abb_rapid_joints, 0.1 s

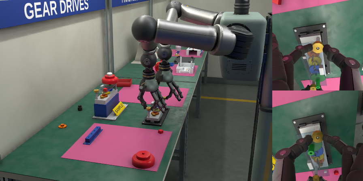R joints 106 21 -117 122 -65 3 16, 405 -78 83, 0 0 -100, -99 14 0, 18, tips 0 -19 144, 23 90 138, 0 17 146, -23 91 139. L joints 103 24 -113 114 -69 4 -15, 447 90 84, -1 -1 -100, 97 -23 0, 18, tips 0 19 145, 23 -89 140, 0 -17 146, -23 -85 142. Torso joints 720. Base. Camera 115 1468 642, 26 -91 -32, -96 -27 -1
T_ROB_R: MoveAbsJ [106.4,21.3,-116.5,121.8,-64.8,2.6,15.6], vmax, fine, tool0;
T_ROB_R: g_MoveTo 18.3;
T_ROB_R: Set_thumb [0.0,-19.1,144.5];
T_ROB_R: Set_index [23.0,89.8,138.3];
T_ROB_R: Set_middle [0.0,16.9,145.7];
T_ROB_R: Set_ring [-23.0,91.0,138.6];
T_ROB_L: MoveAbsJ [102.9,24.1,-113.1,114.1,-68.8,3.8,-15.2], vmax, fine, tool0;
T_ROB_L: g_MoveTo 18.5;
T_ROB_L: Set_thumb [0.0,19.3,144.7];
T_ROB_L: Set_index [23.0,-88.6,140.2];
T_ROB_L: Set_middle [0.0,-16.8,146.0];
T_ROB_L: Set_ring [-23.0,-85.2,142.4];
Set_torso [719.6];
Set_base [0.0,0.0,0.0];

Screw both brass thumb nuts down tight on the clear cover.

T_ROB_R: MoveAbsJ [106.5,21.4,-116.6,122.0,-64.9,2.6,15.5], vmax, fine, tool0;
T_ROB_R: g_MoveTo 3.5;
T_ROB_R: Set_thumb [0.0,2.0,135.0];
T_ROB_R: Set_index [23.0,83.5,141.7];
T_ROB_R: Set_middle [0.0,-12.2,131.5];
T_ROB_R: Set_ring [-23.0,87.8,140.6];
T_ROB_L: MoveAbsJ [103.0,24.0,-113.1,114.2,-68.8,3.8,-15.5], vmax, fine, tool0;
T_ROB_L: g_MoveTo 3.4;
T_ROB_L: Set_thumb [0.0,-1.0,135.3];
T_ROB_L: Set_index [23.0,-89.9,139.5];
T_ROB_L: Set_middle [0.0,12.4,130.8];
T_ROB_L: Set_ring [-23.0,-89.5,139.3];
Set_base [0.0,-0.2,0.0];
